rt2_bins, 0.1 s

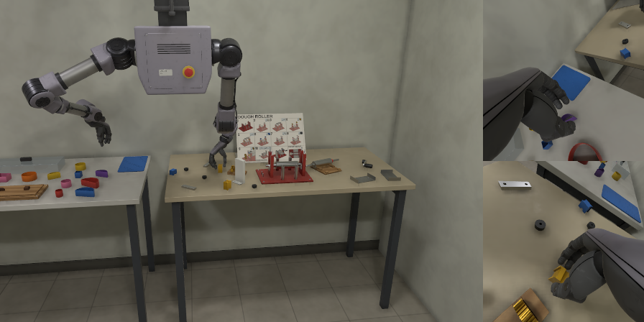R 419 -201 41, -12 -20 -97, 6 98 -21, 34, tips 15 23 124, 23 71 125, 5 71 125, -13 71 122, -33 72 109. L 318 385 231, 1 0 -100, -94 34 -1, 31, tips 15 -24 124, 23 -70 125, 5 -70 125, -13 -70 121, -33 -71 109. Base. Camera -1666 -58 822, 93 -12 -34, -13 -99 0

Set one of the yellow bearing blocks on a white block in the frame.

0 128 128 127 128 128 128 165 128 128 128 128 128 128 128 128 128 128 128 128 128 128 128 128 128 128 128 128 128 173 128 128 128 128 128 128 128 128 128 128 128 128 128 128 128 128 128 128
